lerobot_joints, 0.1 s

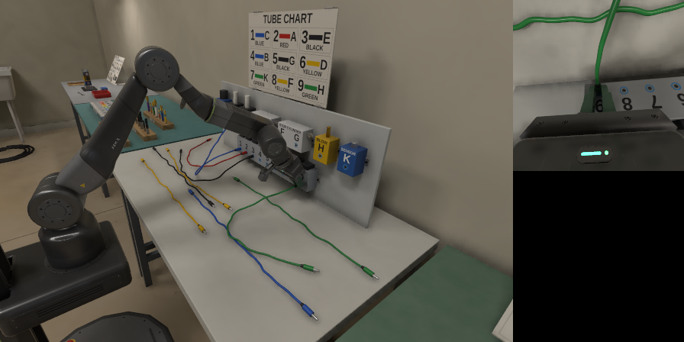R joints 14 49 66 16 31 -24, 748 -199 933, 58 0 -81, 0 100 0, 11. Torso joints 428. Base. Camera 106 -821 1422, 53 72 -45, 81 -59 1
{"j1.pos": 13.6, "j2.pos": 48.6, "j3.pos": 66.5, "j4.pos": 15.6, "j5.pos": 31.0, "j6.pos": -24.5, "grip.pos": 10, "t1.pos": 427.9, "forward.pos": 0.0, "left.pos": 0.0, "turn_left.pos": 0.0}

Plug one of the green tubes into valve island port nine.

{"j1.pos": 13.6, "j2.pos": 48.5, "j3.pos": 66.6, "j4.pos": 15.5, "j5.pos": 31.1, "j6.pos": -24.4, "grip.pos": 24, "t1.pos": 427.9, "forward.pos": 0.1, "left.pos": 0.0, "turn_left.pos": 0.0}
